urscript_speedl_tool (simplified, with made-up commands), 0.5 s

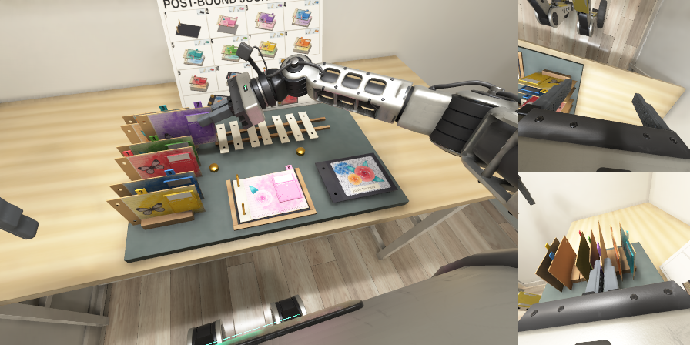R -115 332 379, -92 35 -19, -21 -1 98, 4. L -324 250 88, 0 100 0, -96 0 -26, 110. Base. Head -15 54. Camera 1250, 0 81 58, 100 0 0

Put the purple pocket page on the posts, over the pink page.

right: speedl(in_tool([-0.038, -0.012, -0.209, 0.09, -0.03, 0.31]), a=5)
right: rq_move(255)
left: speedl(in_tool([0.000, 0.000, 0.000, 0.00, 0.00, 0.00]), a=5)
left: rq_move(0)
set_base([0.000, 0.000, 0.000])
set_head([0.00, 0.00])
